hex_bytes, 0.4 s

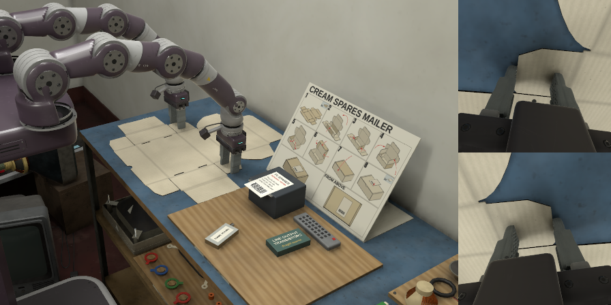R 10 899 1471, -3 100 5, 55 6 -84, 48. L -176 899 1759, 3 100 -6, 55 -6 -83, 47. Base. Camera 1673, 0 50 86, 100 -1 0

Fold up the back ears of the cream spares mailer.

80673A7A980080080084B80975A79180080080084E800800800
